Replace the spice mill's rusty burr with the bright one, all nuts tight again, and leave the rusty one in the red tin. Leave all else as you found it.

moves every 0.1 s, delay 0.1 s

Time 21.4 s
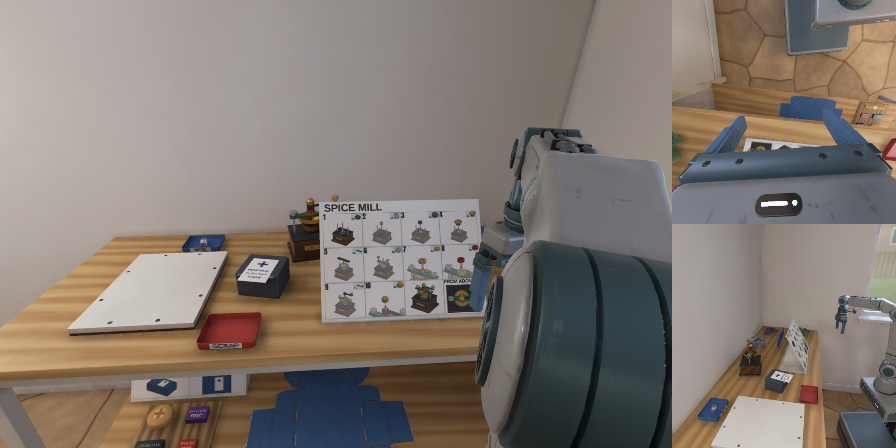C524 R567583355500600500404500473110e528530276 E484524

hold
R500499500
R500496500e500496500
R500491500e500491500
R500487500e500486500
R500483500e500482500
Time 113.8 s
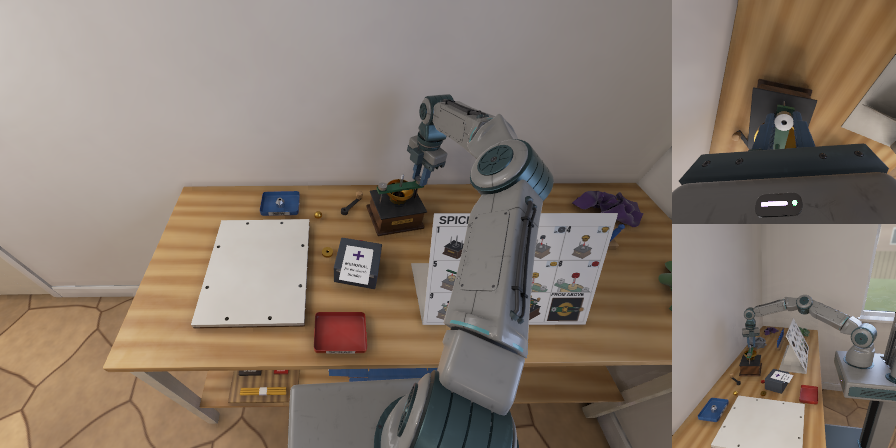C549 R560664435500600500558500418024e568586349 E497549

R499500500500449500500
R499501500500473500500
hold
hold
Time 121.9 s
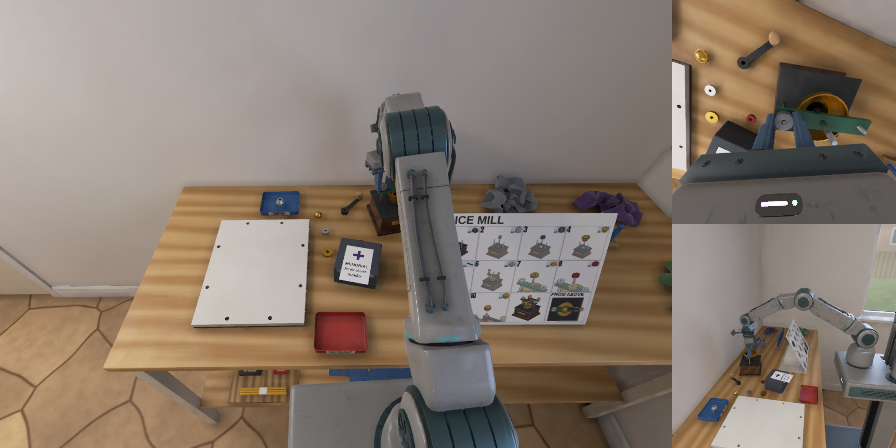C549 R532666429500600500590500543024e526570349 E497549

R500500500500437500500
R500500500500436500500
R500500500500436500500
R500500501500436500500
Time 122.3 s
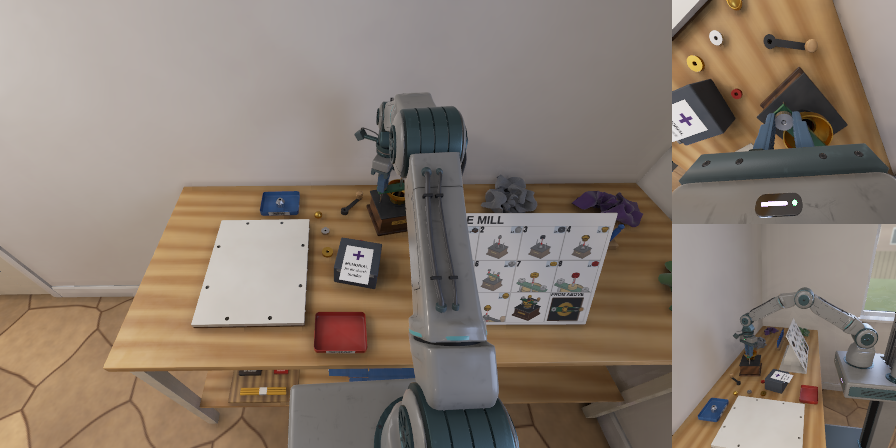C549 R532666429500600500534500594023e531570349 E497549

R500500501501436500500
R500500501501436501500e520502500
R500500501500436501500
R500500501501436500500
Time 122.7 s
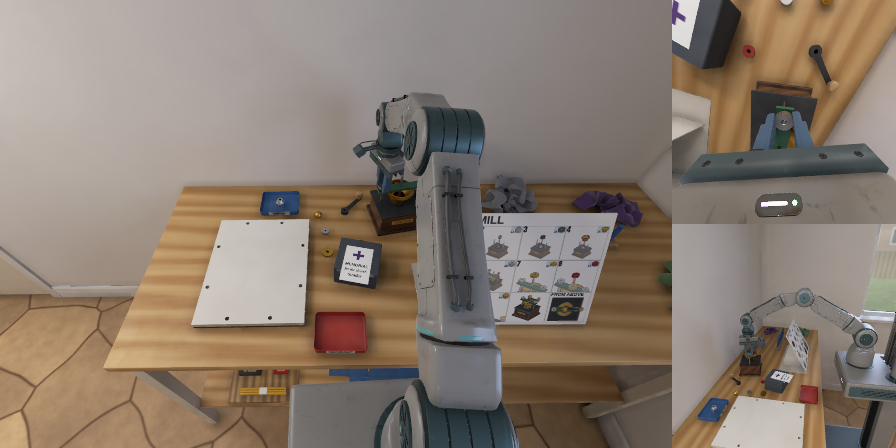C549 R532666429500600500448500585023e538570349 E497549

R500500501501436500500
R499500501501435500500
R499500501500435500500
R499500501500436500500
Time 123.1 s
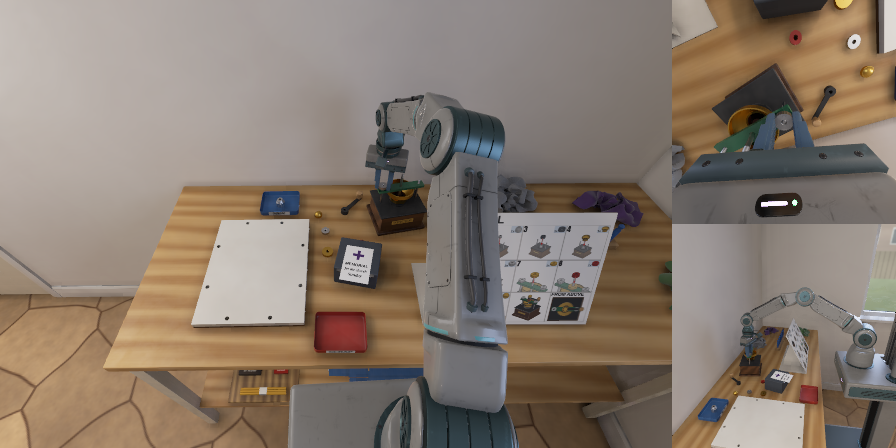C549 R532666429500600500401500512023e544571349 E497549

R499500501500436500500e518507501
R499500501501436500500
R499500501501436501500
R499500501500436501500
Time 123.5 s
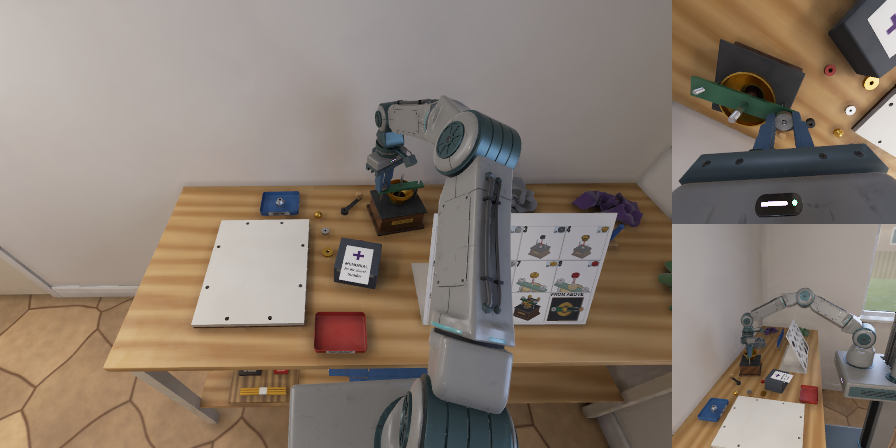C549 R532666429500600500428500430023e550574349 E497549

R499500501500436500500
R499500501500435500500
R499500501500435500500
R499500501500440500500
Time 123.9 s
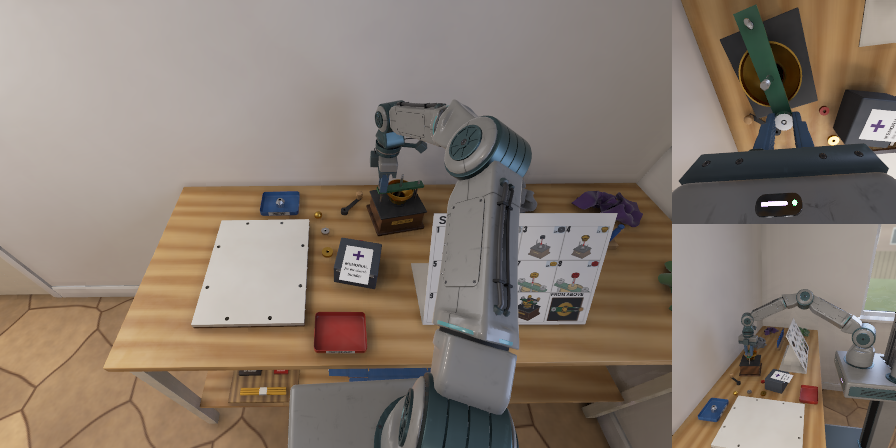C549 R532666429500600500510500401023e555576349 E497549

R499500501500461501500e510508500
R499500500500484501514
hold
R499500500500500500500
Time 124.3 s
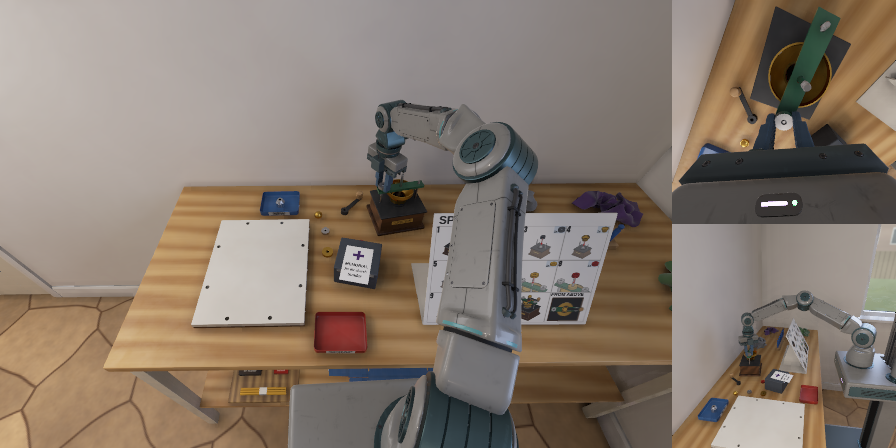C549 R532666429500600500563500422035e559579349 E497549

hold
R500500500500504500500
R500500500500524500500
R500500500500546500500
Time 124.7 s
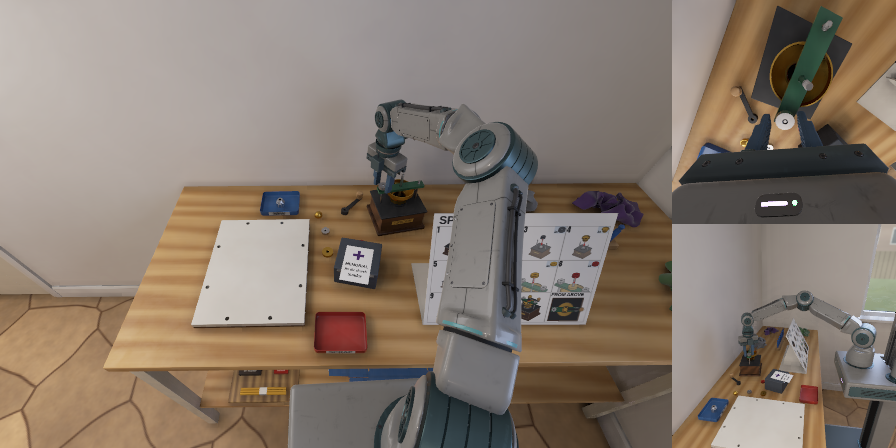C549 R532666429500600500561500421037e559579349 E497549

R500500500500559500500
R500500500500561500500
R500500500500561500500
R500499500500561501500e490493499
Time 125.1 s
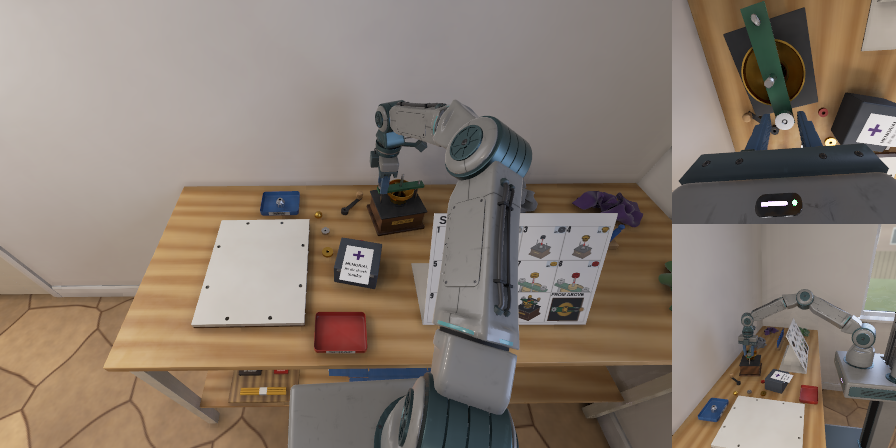C549 R532666429500600500494500400037e554576349 E497549

R500500499500561501500
R501500500500561500500
R500500500499561500500
R499500500499561500500
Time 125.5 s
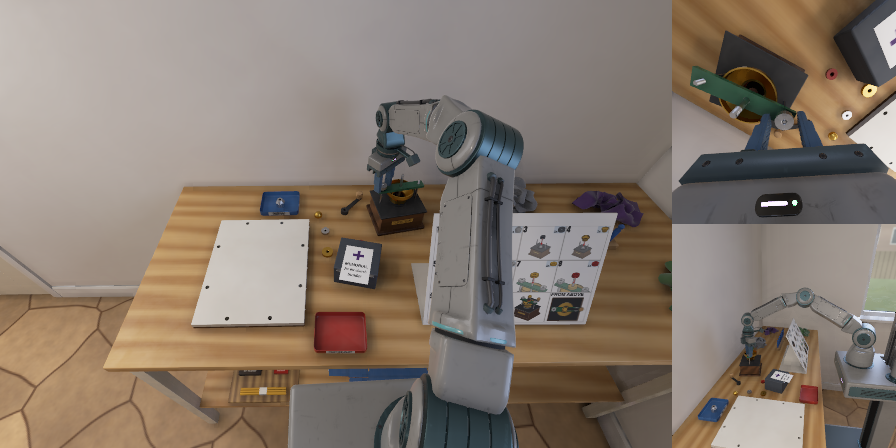C549 R532666429500600500421500439037e549573349 E497549

R500500500500561500500e489496500
R500499500500561500500
R501499499500562501500
R500500500500562501500
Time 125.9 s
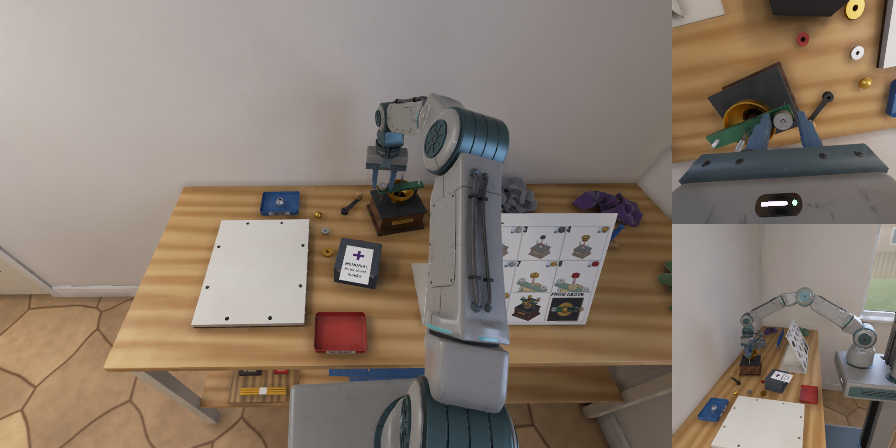C549 R532666429500600500402500520037e544571349 E497549

R500500500499561500500
R500500500499561500500
R500500500500561500500
R500500500500561500500
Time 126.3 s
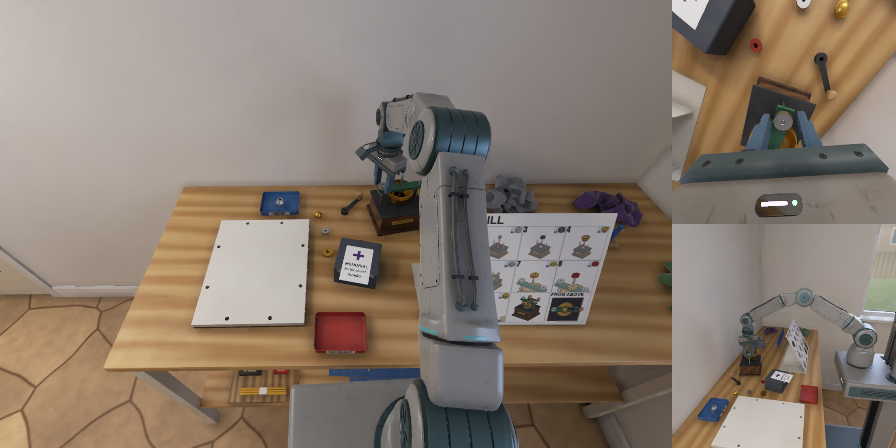C549 R532666429500600500451500587037e538570349 E497549

R500499500500561500500
R500500500499561500500
R500500500499561500500
R500500500500557500500e489501500
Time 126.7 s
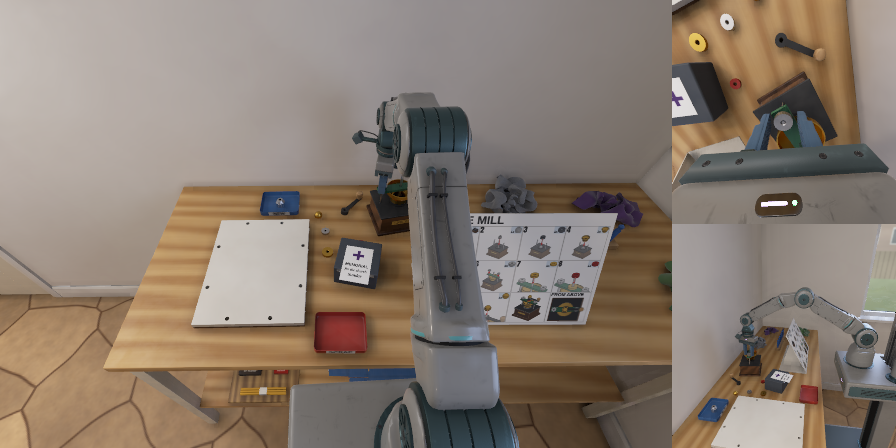C549 R532666429500600500534500594037e531570349 E497549

R500500500500537500500
R501500499500516500500
hold
hold
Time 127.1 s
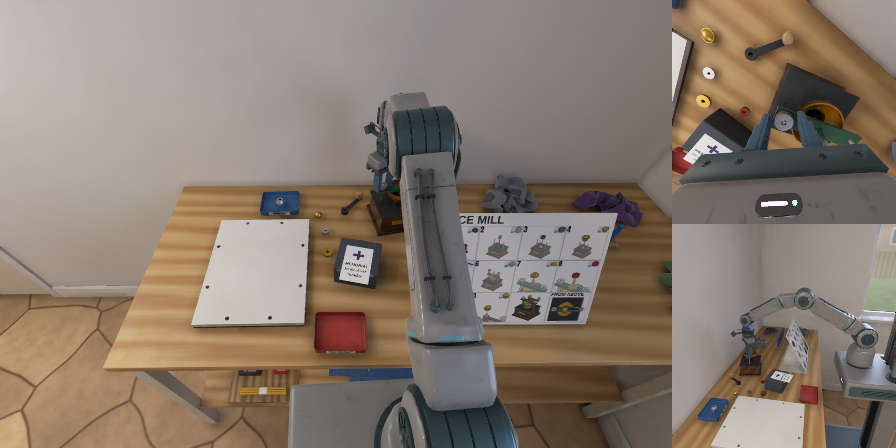C549 R532665429500600500578500562037e528570349 E497549

hold
R500499500500499500463
hold
hold
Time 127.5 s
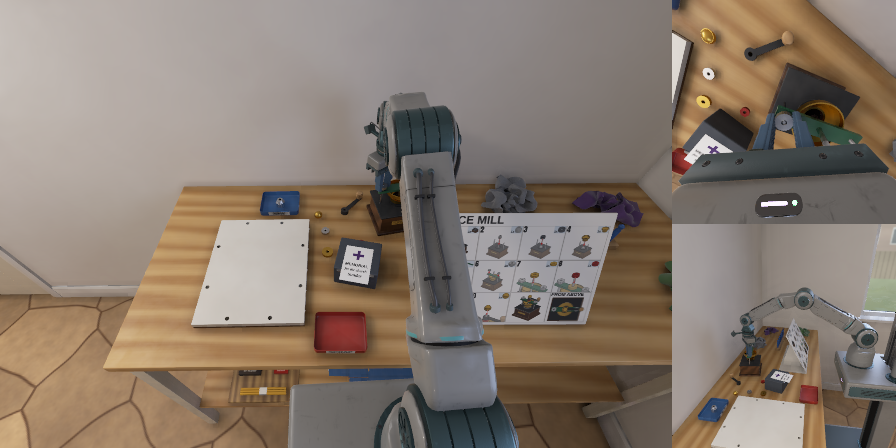C549 R532666429500600500578500563023e528570349 E497549

hold
R500500500500487500500
R500500500501463500500
R500500500501444500500
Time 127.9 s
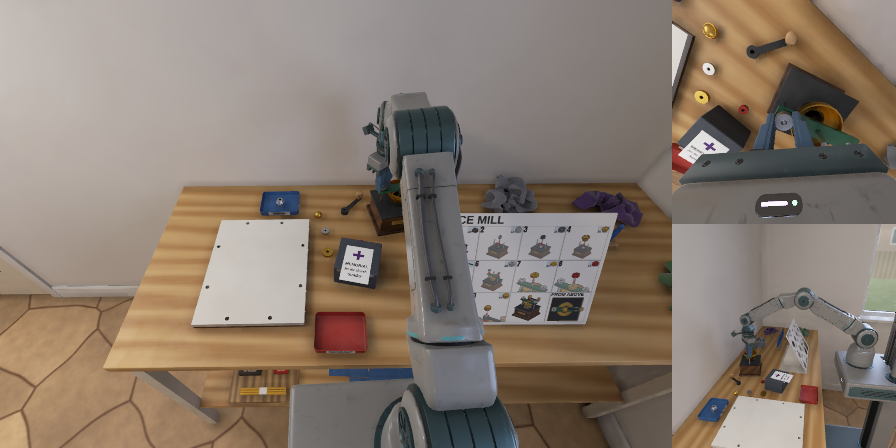C549 R532666429500600500570500572023e528570349 E497549

R500500500501437500500
R500500500501436500500
R500500500501435500500
R500500501501435500500
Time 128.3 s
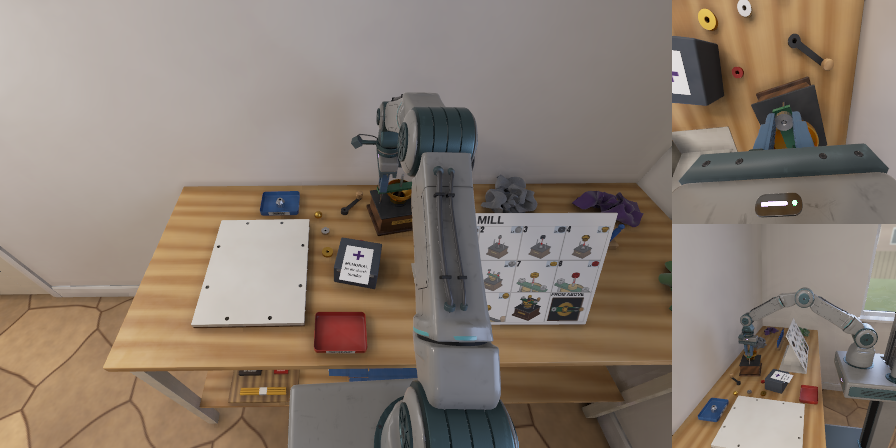C549 R532666429500600500490500600023e534570349 E497549

R500500501501436500500
R500500501501436500500e519502500
R500500501501436500500
R500500501501436500500
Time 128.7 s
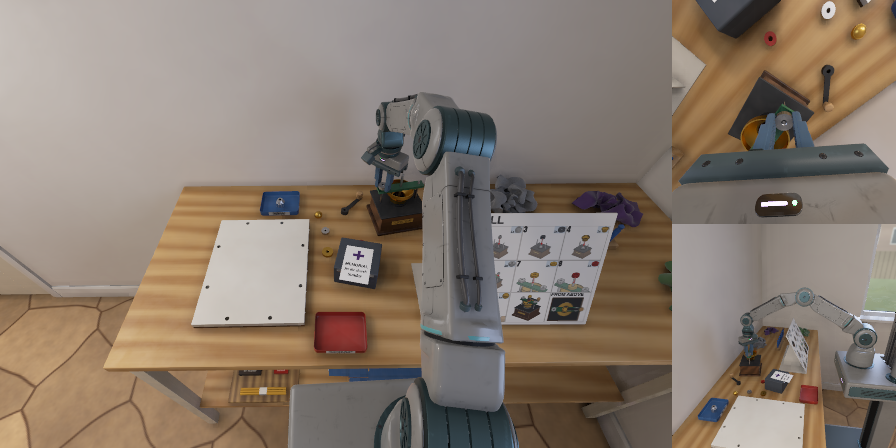C549 R532666429500600500416500554023e540570349 E497549

R500500501501436500500
R499500501501436500500
R499500501500436501500
R499500501500436501500
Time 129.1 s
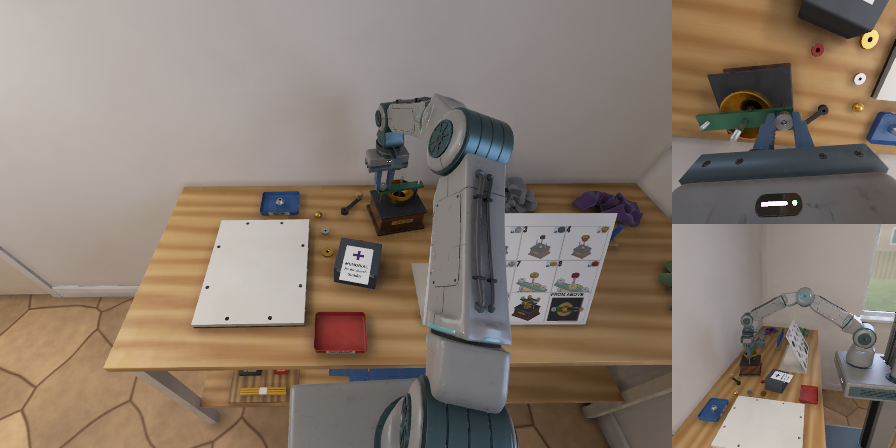C549 R532666429500600500405500468023e546572349 E497549

R499500501501435500500
R499500501501435500500e517508500
R499500501500436501500
R499500501500436501500
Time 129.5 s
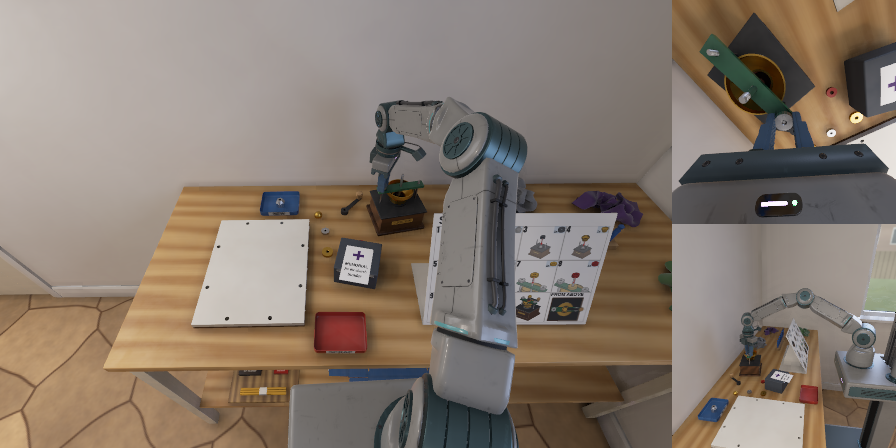C549 R532666429500600500466500406023e552574349 E497549

R499500501500436500500
R499500501501436500500
R499500501501436500500
R499500501500449500500
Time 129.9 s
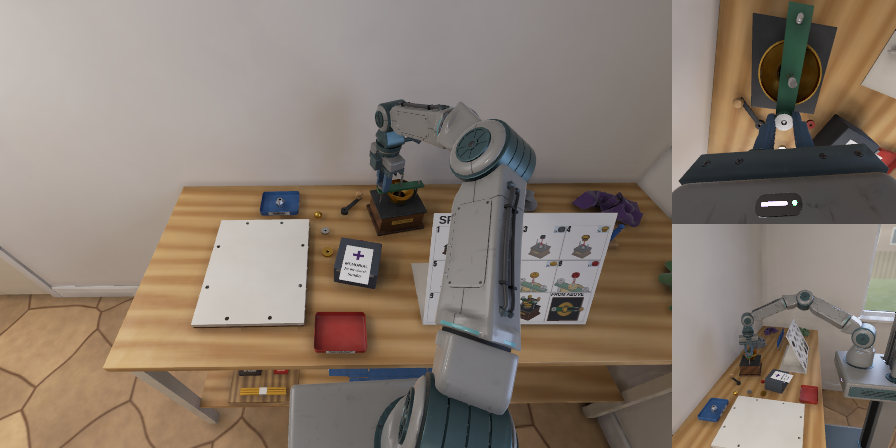C549 R532665429500600500552500415023e557578349 E497549

R499500500500473501500
R499500500500492501514
hold
hold
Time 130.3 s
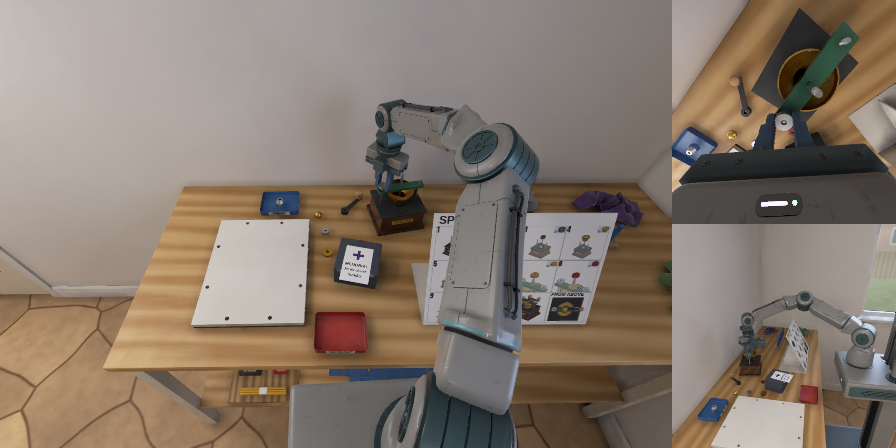C549 R532665429500600500579500438036e560579349 E497549

R500500500500500500500
R501500500500513500500
R500500500500536500500e497497500
R500500500500554500500
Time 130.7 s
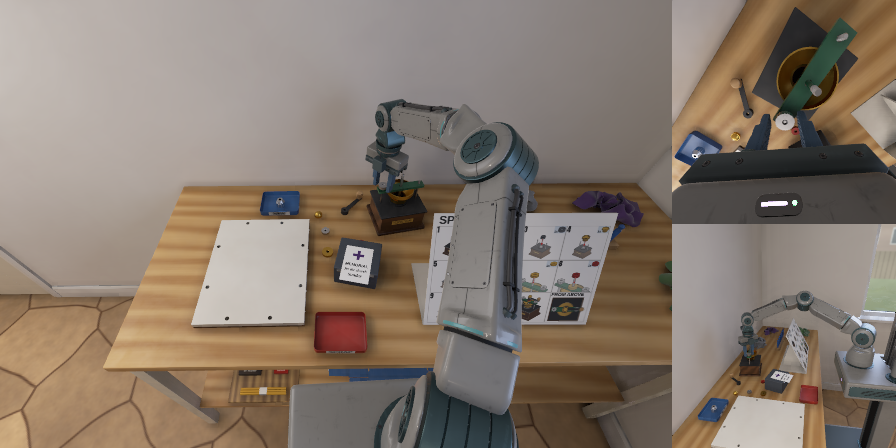C549 R532665429500600500571500429037e559579349 E497549

R500500500500560500500
R500500500500561500500
R499500499500561500500
R500500500500561501500
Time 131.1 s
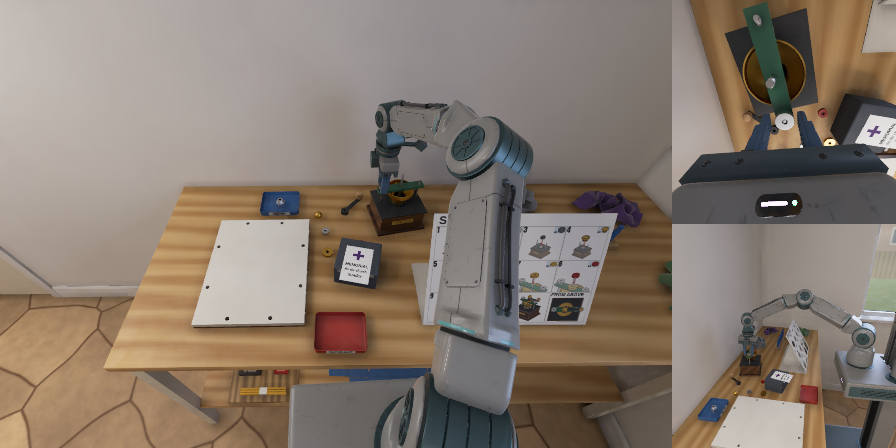C549 R532666429500600500495500400037e556576349 E497549

R500499500500561501500
R500499500499561500500e489496500
R500499499499561500500
R500501499499562500500
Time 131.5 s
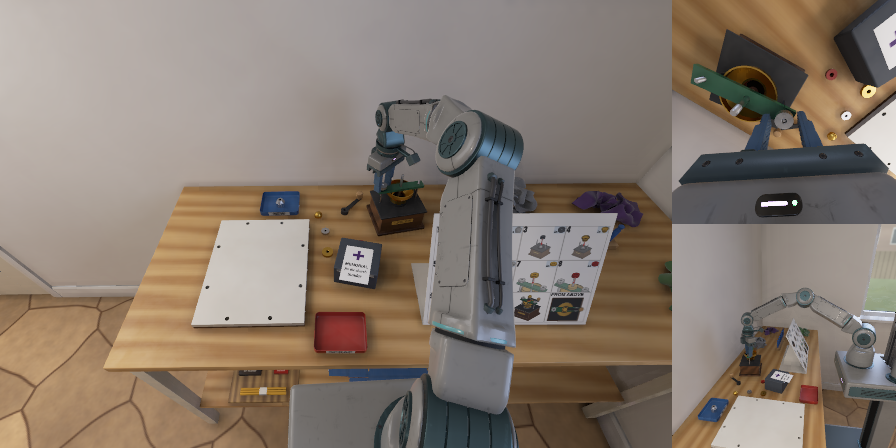C549 R532665429500600500422500438037e551573349 E497549

R500500500500562500500
R499500500500561500500
R500499500500561500500
R501500500500561500500
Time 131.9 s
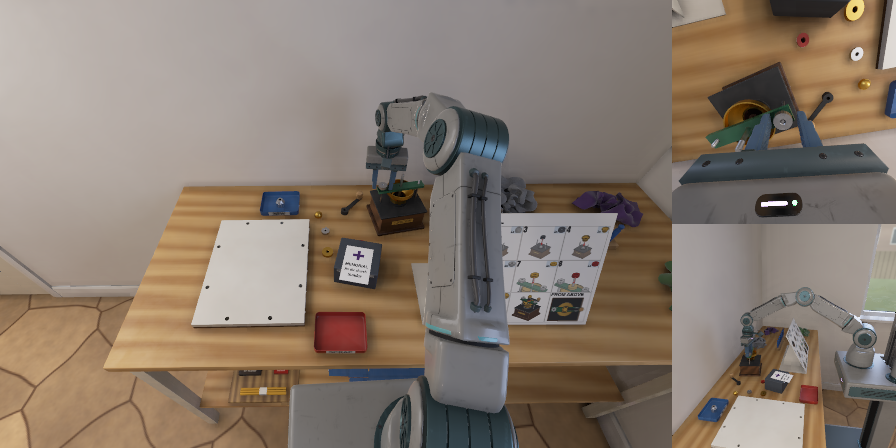C549 R532666429500600500402500519037e545571349 E497549

R501500500500561500500
R500500500500561501500
R500499500500561501500e488498500
R500500500499561500500
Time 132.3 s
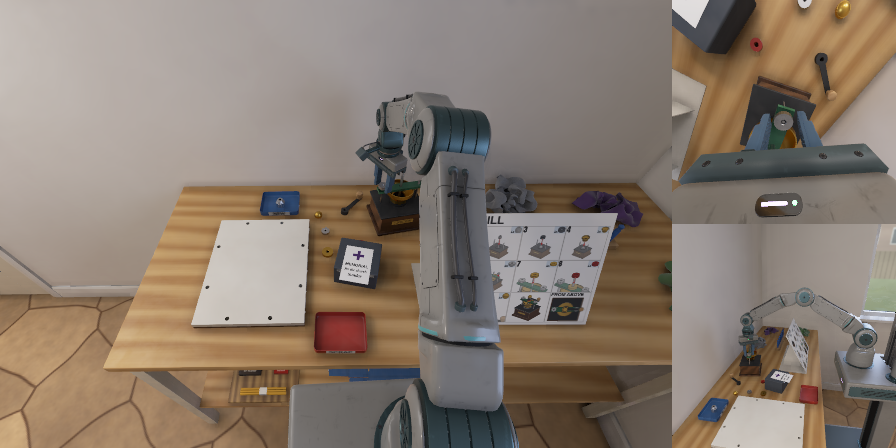C549 R532665429500600500450500587037e538570348 E497549

R500500500499561500500
R499500500500548500500
R500499500500526500500
hold
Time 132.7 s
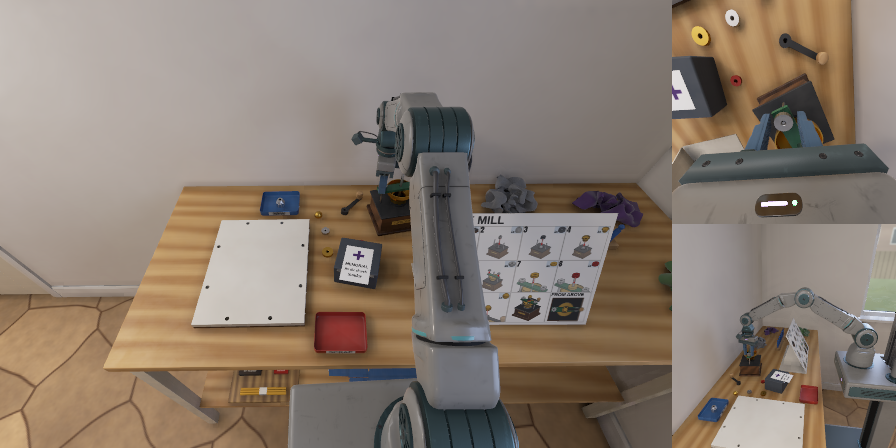C549 R532665429500600500522500598037e533569348 E497549

hold
hold
R500500500500523500500
R500500500500543500500
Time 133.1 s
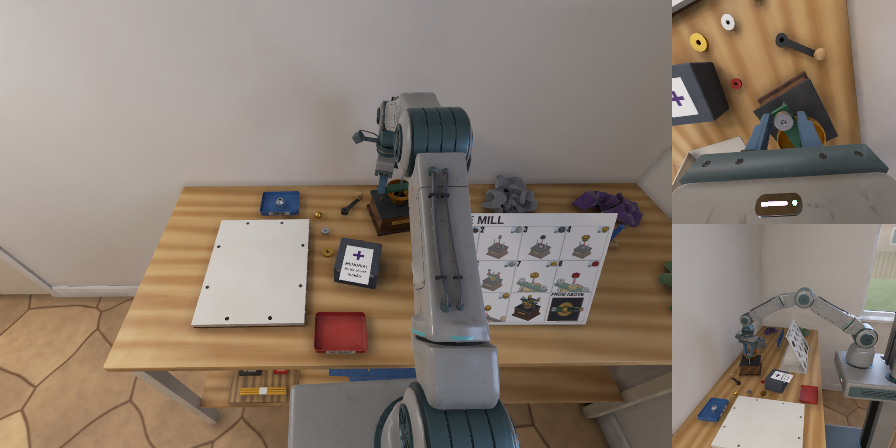C549 R532665429500600500526500597037e532570349 E497549

R500500500500536500500
R500500500500515500500
R501500500500503500500
hold
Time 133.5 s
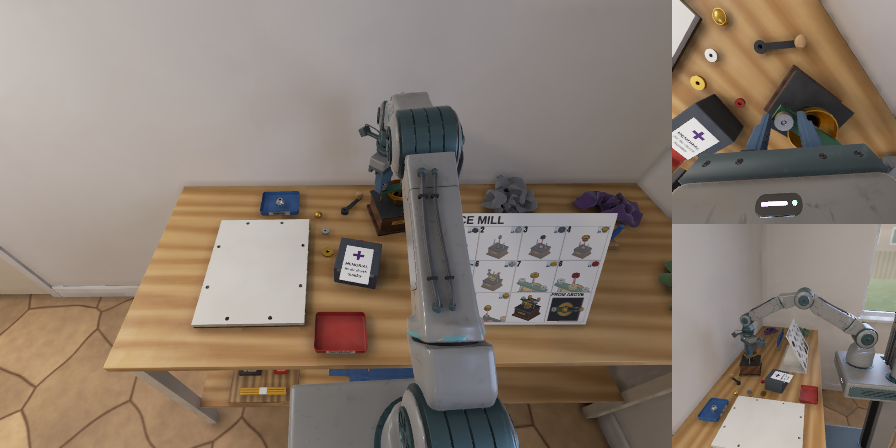C549 R532665429500600500562500579037e529570349 E497549

hold
R500500500500500500463
hold
hold
hold
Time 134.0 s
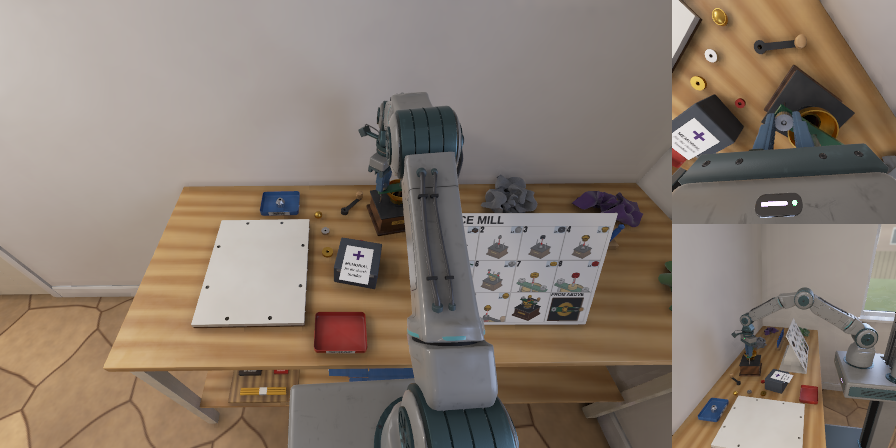C549 R532665429500600500562500578023e529570349 E497549

R500500500500486500500
R500500500501462500500
R500500500501444500500e517498499
R500499500501437500500
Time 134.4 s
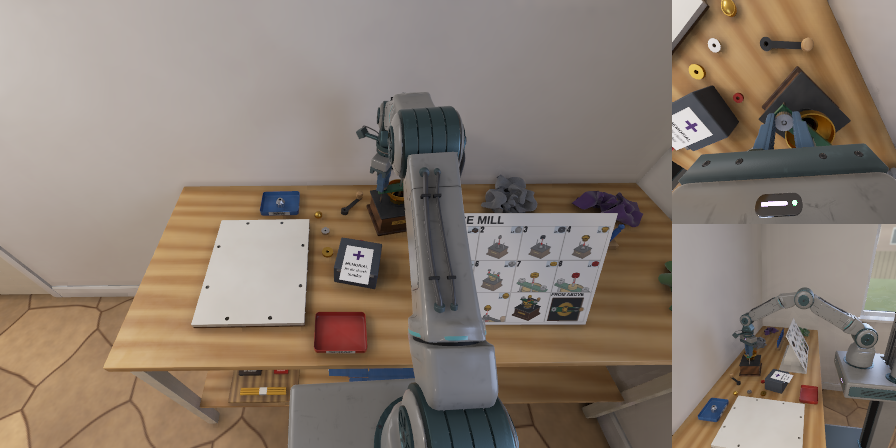C549 R532665429500600500543500590023e531570349 E497549

R500499500501436500500
R500499500501436500500
R500499501501436500500
R500499501501436500500
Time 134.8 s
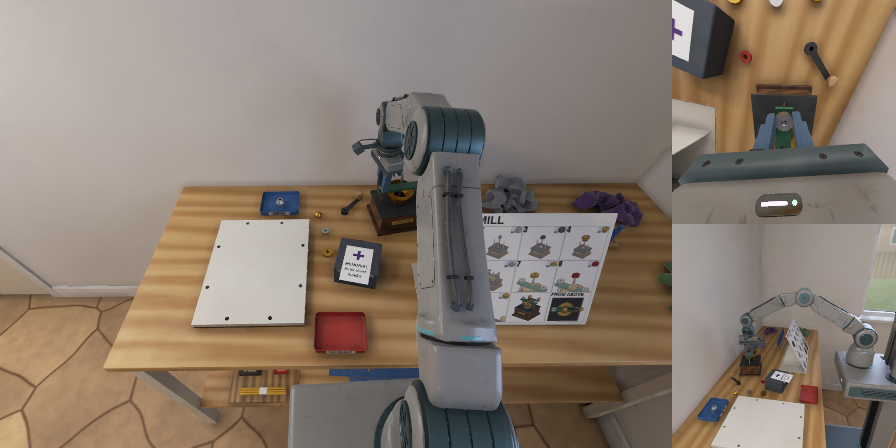C549 R532665429500600500457500590023e537570349 E497549

R500499501501436500500
R500499501501436500500e519504500
R500499501501435500500
R500499501501435501500
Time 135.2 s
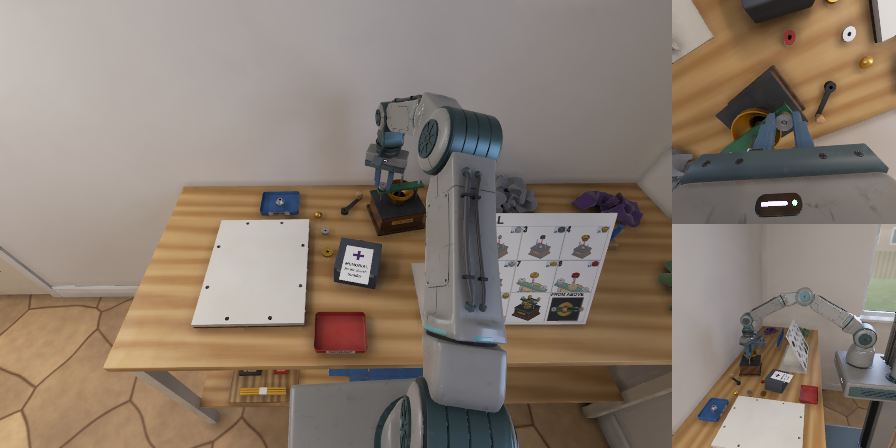C549 R532665429500600499403500523023e544571349 E497549

R499500501501436501500
R499500501501436501500
R499500501501436500500
R499500501500436500500
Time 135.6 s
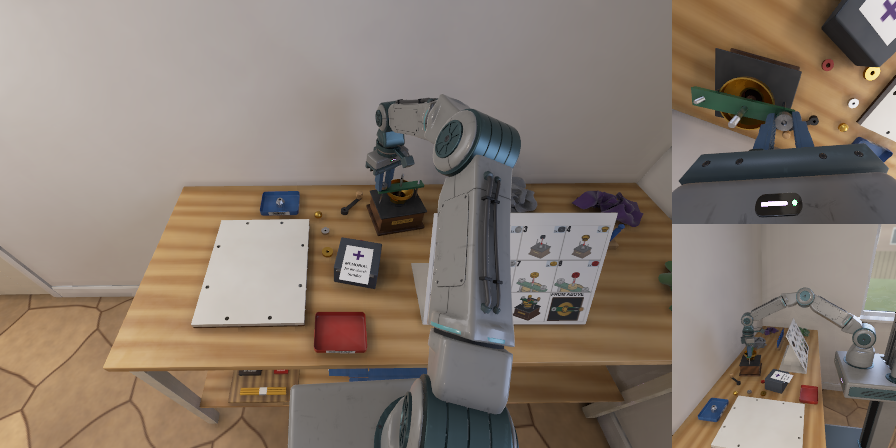C549 R532665429500600500421500438023e550573349 E497549

R499500501500436500500
R499500501500435500500
R499500501500435501500e516511501
R499500501500436501500
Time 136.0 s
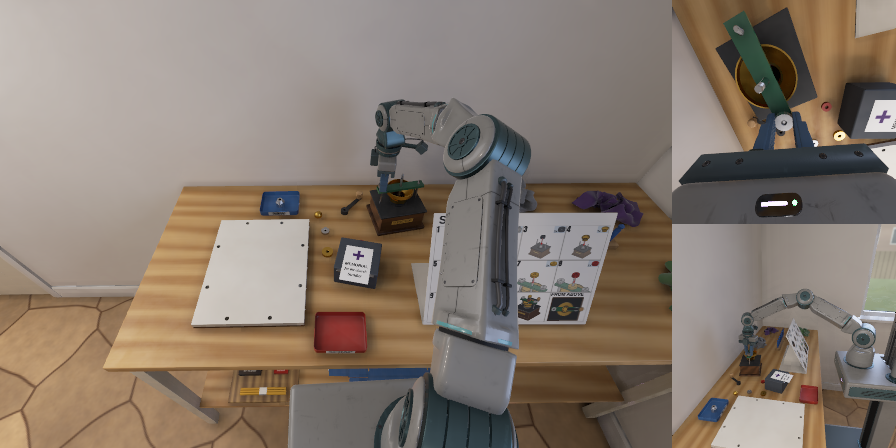C549 R532665429500600500499500400023e555576349 E497549

R499500500500436500500
R499500500501436500500
R499499500500449500500
R499500500500473500500
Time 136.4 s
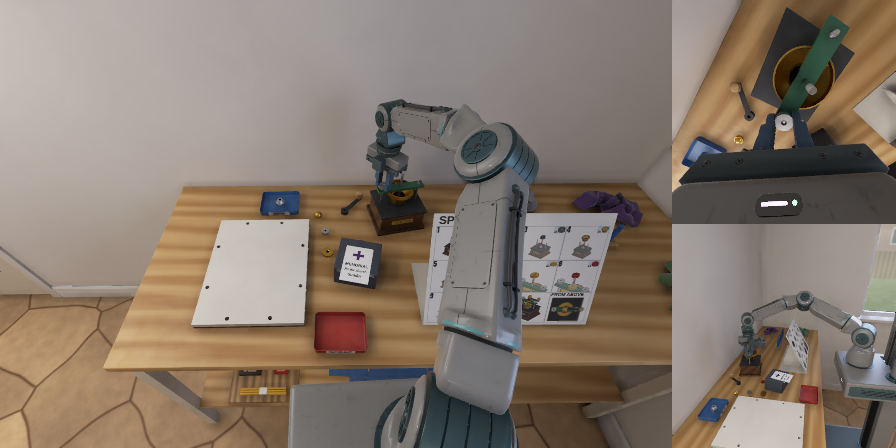C549 R532665429500600500578500437023e560580349 E497549

R499500500500492501514
hold
hold
hold
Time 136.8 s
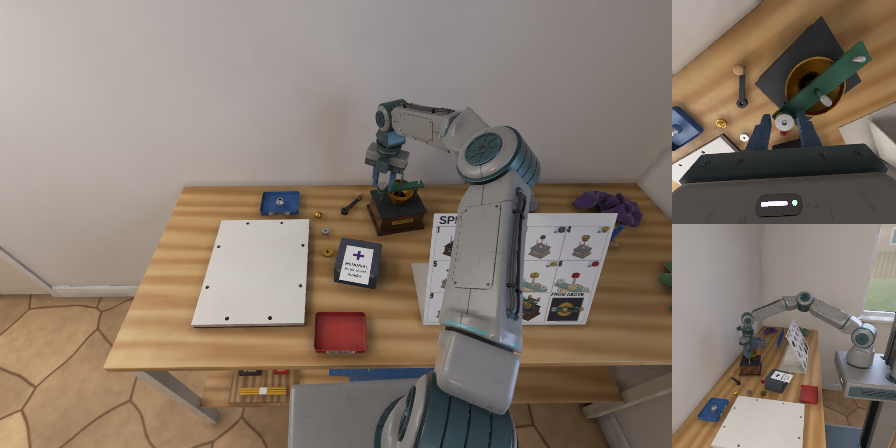C549 R532665429500600500590500457037e561581349 E497549

R500500500500513500500
R500500500500535500500e496496499
R500499500500553500500
R500500499500560500500
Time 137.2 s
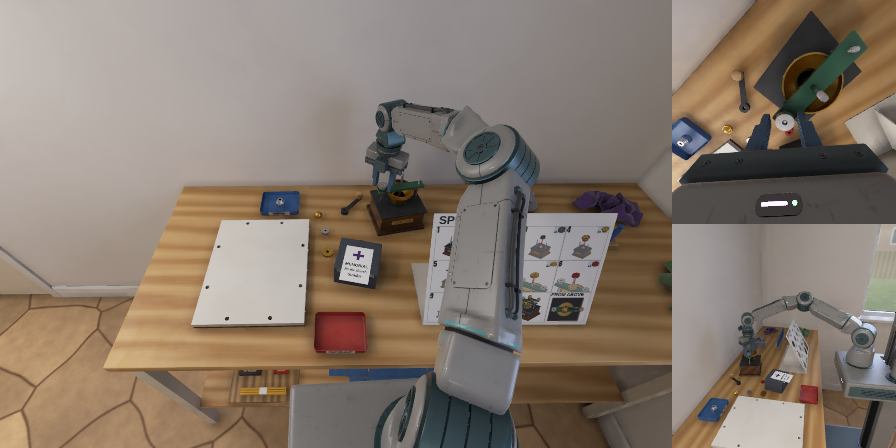C549 R532665429499600500580501440037e560580349 E497549

R500500499500562500500
R500500500499562500500
R500500500499561500500e490494499
R500499500500561500500
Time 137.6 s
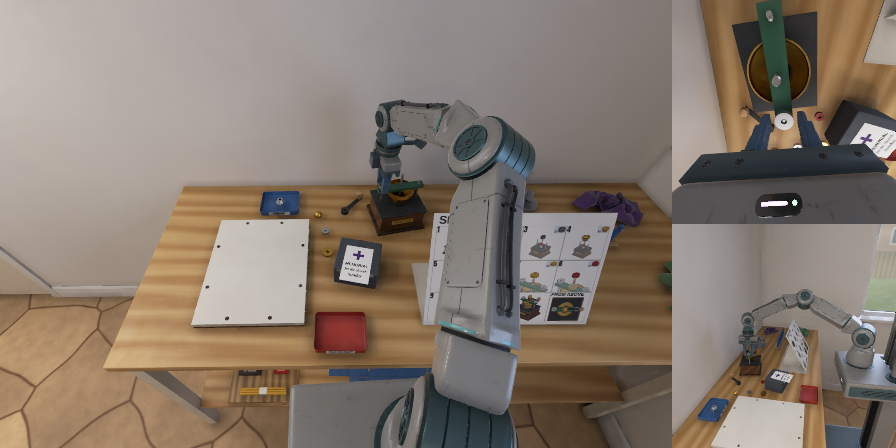C549 R532665429500600500507500400037e556576349 E497549

R501499499500561500500
R500499500500561500500
R500500501500561500500
R499500500499561501500
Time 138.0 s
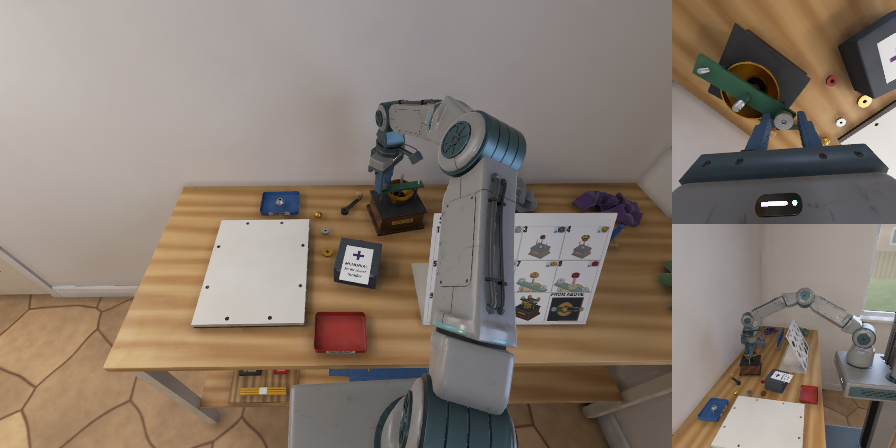C549 R532665429500600500429500429037e551573349 E497549

R500500499499561501500
R500500500500561500500
R500500500500561500500e488496500
R500500500500561500500
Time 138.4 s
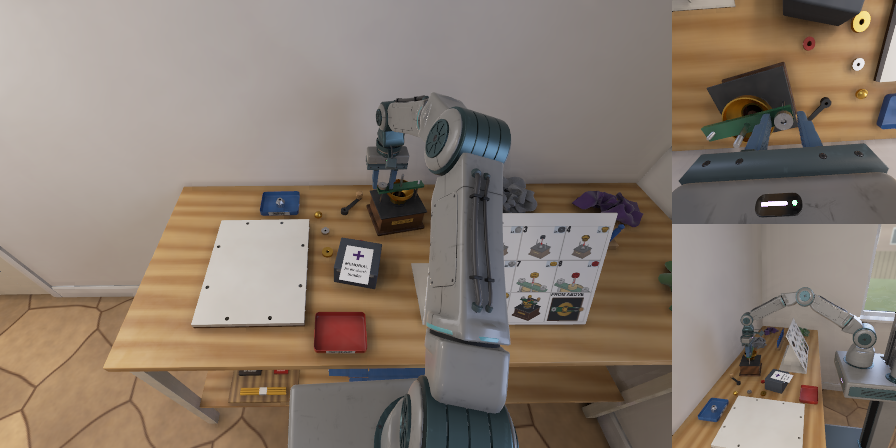C549 R532665429500600500400500507037e544571348 E497549

R501500500499562500500
R500500500499561500500
R500500500500561500500
R500499500500561500500
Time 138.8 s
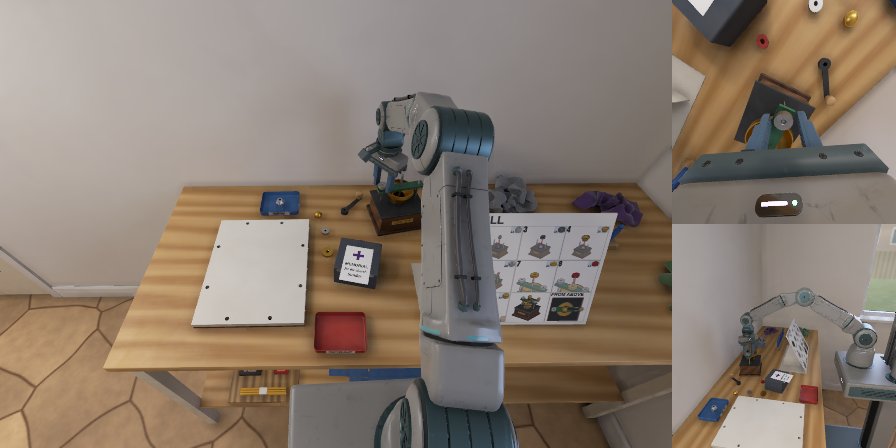C549 R532665429500600500440500580037e539570349 E497549

R500499500500549500500
R500500500500526500500
hold
hold
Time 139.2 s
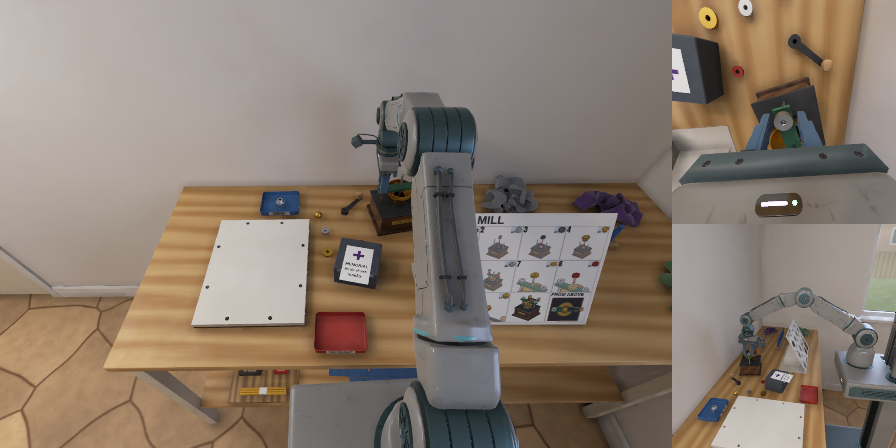C549 R532665429500600500501500600037e534569348 E497549

hold
R500500500500523500500
R500500500500543500500e493500500
R499500500500537500500
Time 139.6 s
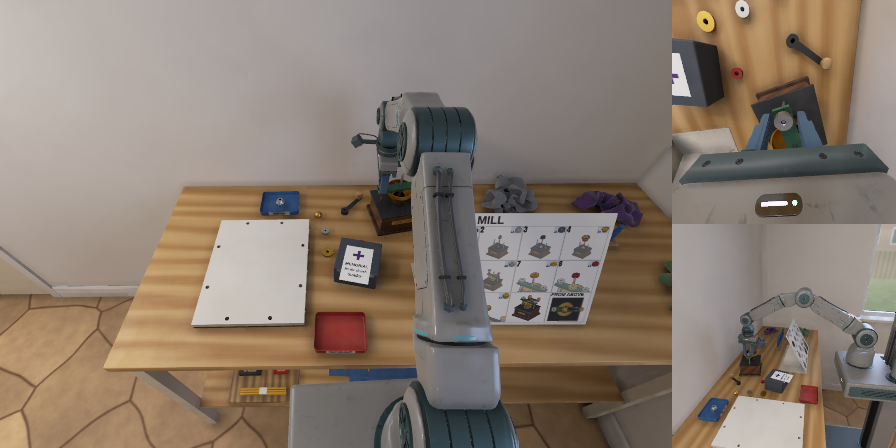C549 R532665429500600500512500599037e533569348 E497549

hold
hold
hold
R500500499500500500463
hold
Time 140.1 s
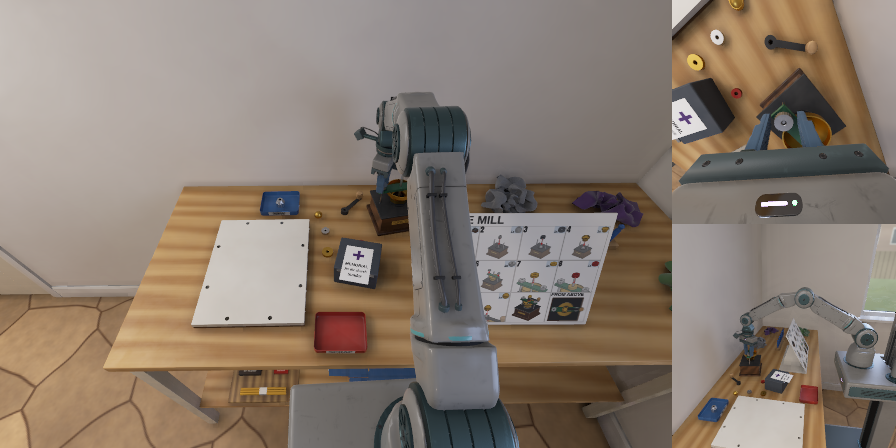C549 R532665429500600500543500590037e532569348 E497549

R500499500
hold
R500499500500486500500
R500499500500463500500
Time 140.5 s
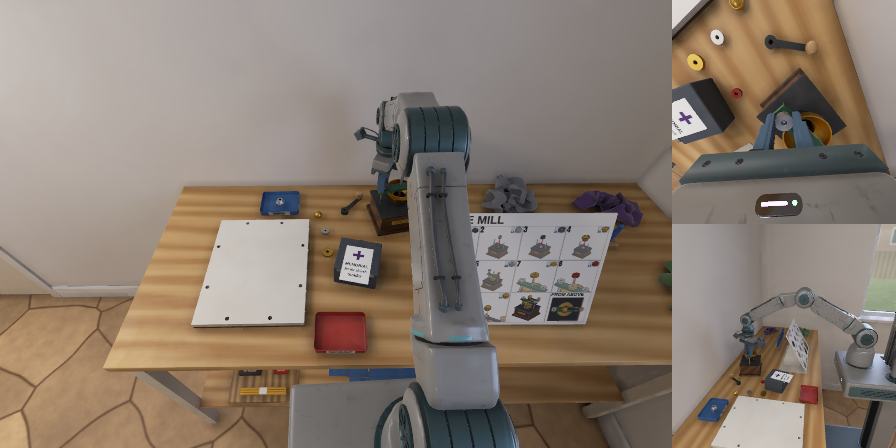C549 R532665429500600500543500590023e532569348 E497549

R500499500500444500500
R500499500500437500500
R500499500500436500500
R500498500501436500500
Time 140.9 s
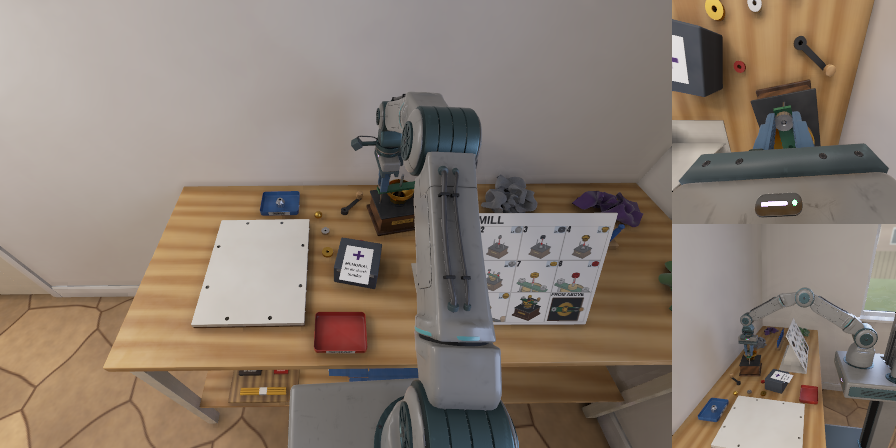C549 R532665429500600500479500598023e536569348 E497549

R500498501501435500500
R500498501500435500500
R500498501501436500500
R500498501501436500500e519504500
